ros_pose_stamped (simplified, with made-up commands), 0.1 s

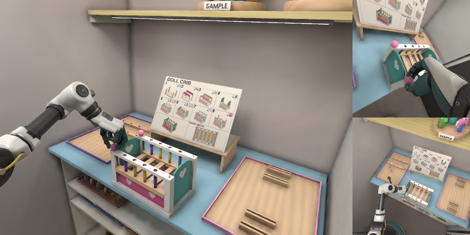R 536 -274 179, 0 1 -100, 32 -95 -1, 18, tips 15 28 124, 23 60 125, 6 61 125, -10 40 59, -21 40 54. Base. Camera -100 -638 601, 90 19 -40, 22 -97 3
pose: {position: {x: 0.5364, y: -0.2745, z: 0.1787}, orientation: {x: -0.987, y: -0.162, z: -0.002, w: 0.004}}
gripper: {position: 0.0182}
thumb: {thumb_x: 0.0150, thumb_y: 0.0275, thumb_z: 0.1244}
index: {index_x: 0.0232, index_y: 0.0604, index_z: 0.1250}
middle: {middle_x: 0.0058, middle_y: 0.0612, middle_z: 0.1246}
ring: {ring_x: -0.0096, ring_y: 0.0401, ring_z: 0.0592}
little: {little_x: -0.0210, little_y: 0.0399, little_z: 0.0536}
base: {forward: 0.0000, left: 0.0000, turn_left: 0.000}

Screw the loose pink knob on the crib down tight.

pose: {position: {x: 0.5368, y: -0.2856, z: 0.1785}, orientation: {x: -0.987, y: -0.162, z: -0.002, w: 0.001}}
gripper: {position: 0.0035}
thumb: {thumb_x: 0.0172, thumb_y: 0.0500, thumb_z: 0.1175}
index: {index_x: 0.0220, index_y: 0.0536, index_z: 0.1223}
middle: {middle_x: 0.0057, middle_y: 0.0544, middle_z: 0.1217}
ring: {ring_x: -0.0096, ring_y: 0.0406, ring_z: 0.0575}
little: {little_x: -0.0208, little_y: 0.0398, little_z: 0.0529}
